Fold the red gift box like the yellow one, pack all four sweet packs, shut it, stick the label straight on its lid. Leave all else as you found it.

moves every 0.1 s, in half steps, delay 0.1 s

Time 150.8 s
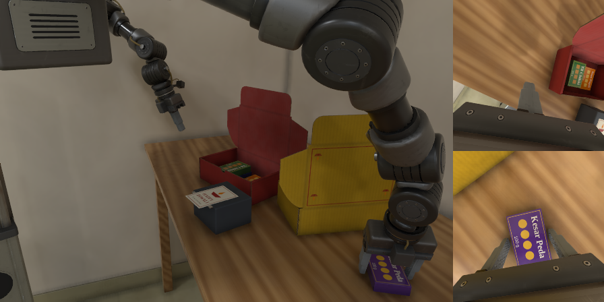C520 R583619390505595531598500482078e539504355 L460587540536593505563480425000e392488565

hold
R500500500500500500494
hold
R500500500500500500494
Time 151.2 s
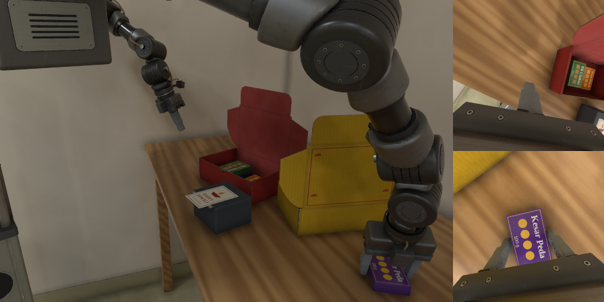C520 R583620390505595531598500482072e539504355 L460587539536593505563480425000e392488565

hold
R500500500498500499494
hold
hold
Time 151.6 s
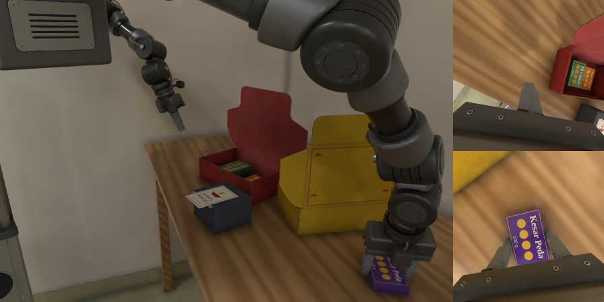C520 R583620390506595531598500482065e539504355 L460587539536593505563480425000e392488565

R500494500
R500484500500500500494
R500452500
R498430499
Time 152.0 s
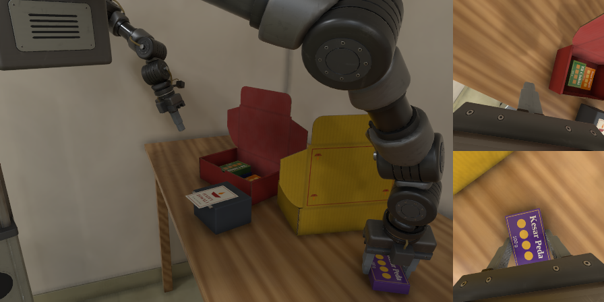C520 R583618390506595530598500482065e539503354 L460587539536593505563480425000e392488565

R498440499
hold
hold
hold
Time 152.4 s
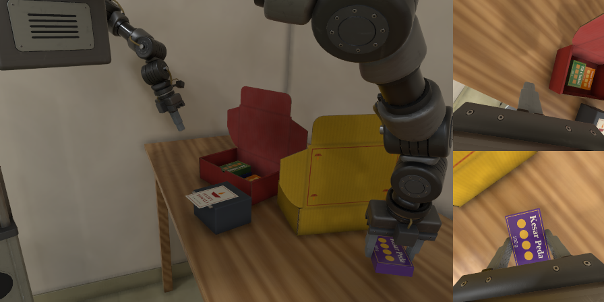C520 R582608390506595530598500482065e541495349 L460587539536593505563480425000e392488565

hold
R456474490500506500500
R409450478500514500500
R378442477500518500500
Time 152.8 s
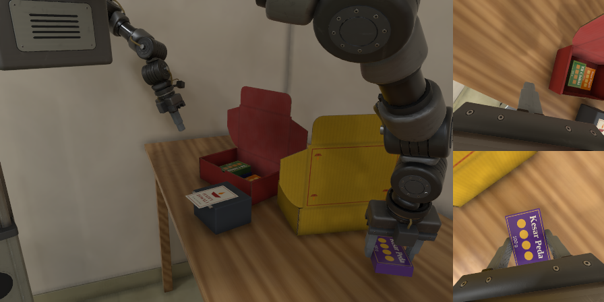C520 R580608390506595530598500481065e540494346 L461587540536593505563480425000e392488565

R372454485502518501500
R371466497502516501500
R369474503502516501500
R368478510500516503500
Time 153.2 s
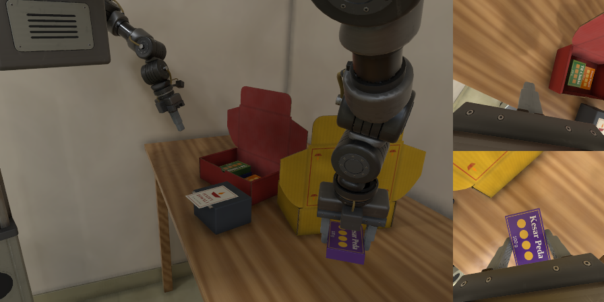C520 R556598386510595529595499469065e533485327 L460587539536593505563480425000e392488565

R368478514500518503500
R373480531500518500500e504510508
R378484547500518500500e520524537
R387486566500518500500e537538572
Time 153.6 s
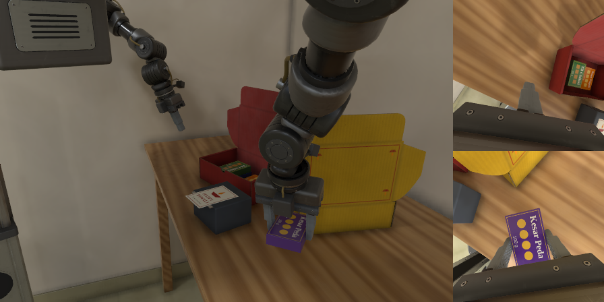C520 R529594390513595528590500457065e530485323 L460587539536593505563480425000e392488565

R393490578499518502500e546554603
R411492584500516500500e552552642
R425494589500514500500
R443494595500514500500
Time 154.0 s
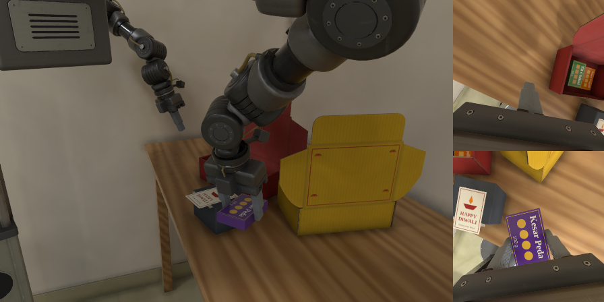C520 R508591404517595526584500446065e538495342 L460587539536593505563480425000e392488565

R460496602500516500500e522516750
R477496609500516500500e489508731
R489498619498516499500e475500693
R506500626498516499500e470484652
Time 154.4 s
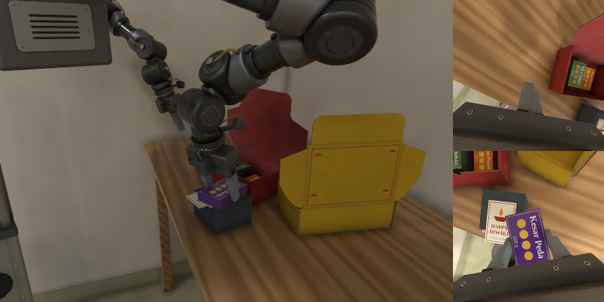C520 R499591424519595525579501439065e543499387 L460587540536593505563480425000e392488565

R529504626498514499500e477478595
R547506622500512500500e486480552
R558508620502512501500e491484536
R562508618502510501500
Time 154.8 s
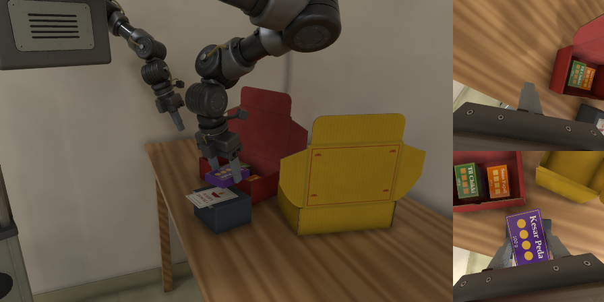C520 R503591449522595522573499431065e538496410 L460587540536593505563480425000e392488565

R564508619500510500500
R564508619500510500500
R563508621501510498500
R552514608501508498500
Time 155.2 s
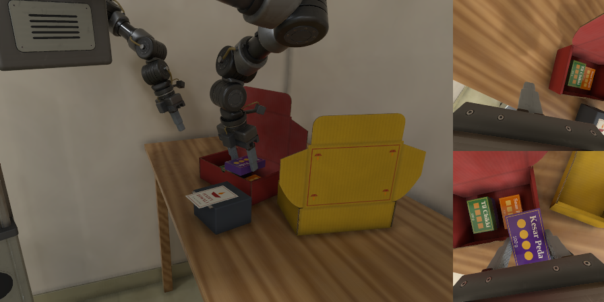C520 R516593473522595520567500426065e535494419 L460587540536593505563480425000e392488565

R520536577
R494558542
R485568517
R493564502
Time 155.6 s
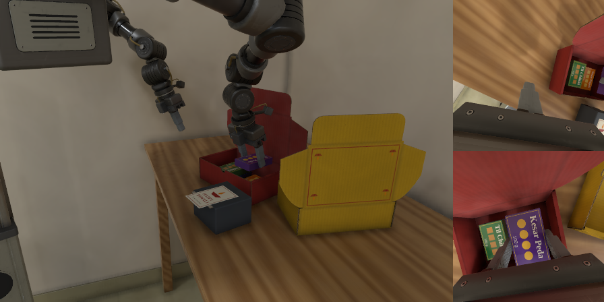C520 R521600490523595519565500424065e526499430 L460587540536593505563480425000e392488565

R501556496
R501544496
R501526498
R500514500500500500512
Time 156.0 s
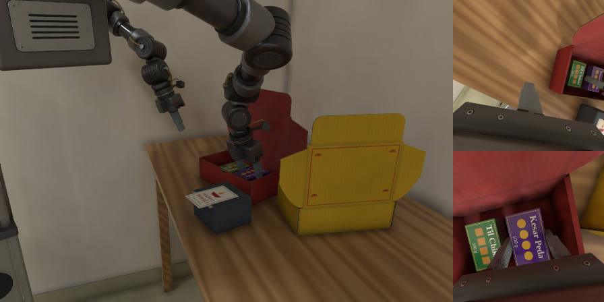C520 R521611491524595520565500424065e522507431 L460587540536593505563480425000e392488565

Re498498503
hold
hold
hold
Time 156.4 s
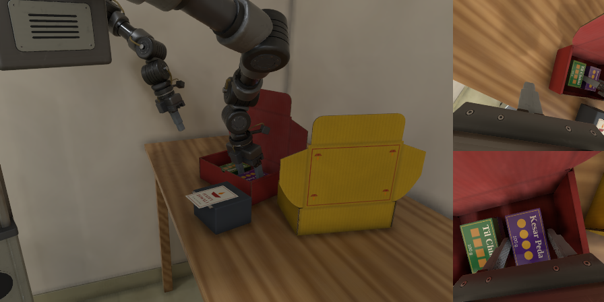C520 R521613491524595520565500424077e521508431 L460587540536593505563480425000e392488565

hold
hold
hold
R498498499
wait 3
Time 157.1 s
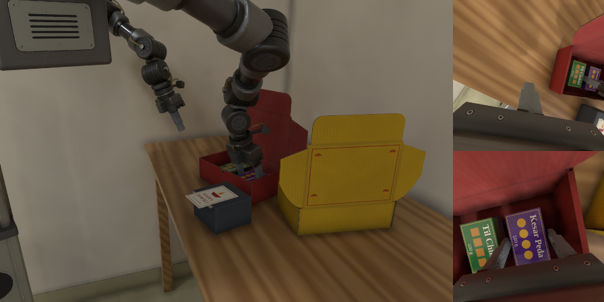C520 R520613491524595520565500424077e521508431 L460587540536593505563480425000e392488565

R500472497
R500444497
R500428500
R498428503500500503460 L504496498501504498534
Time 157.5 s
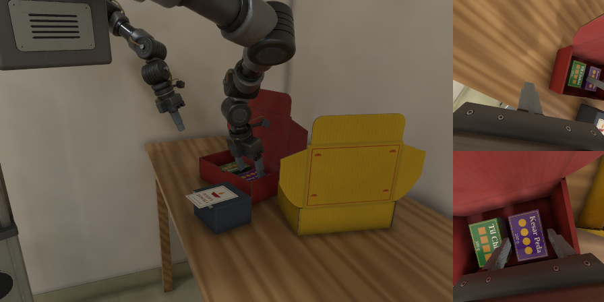C520 R520606490524595520565500424077e524505430 L460587540536593505563480425000e392488565

R498412513506500512460 L525480493504530495500
R494396525512498521460e539430477 L548464488507558488500
R491384533515496526460e541430468 L562452483509576484500
R490384534516496529460e536438464 L563452482509578484500
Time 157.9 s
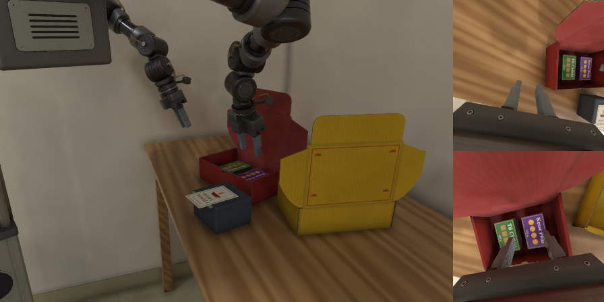C520 R520588494515596525565510425048e530493427 L466583538541591498541479411034e392486566

R490382534516496529460e532444464 L563450482509578484500
R491382533516496529500e526442472 L562452483509578484500
R490384534514496528500 L562452486509578484500
R493382537516496529500 L566450491509578484500
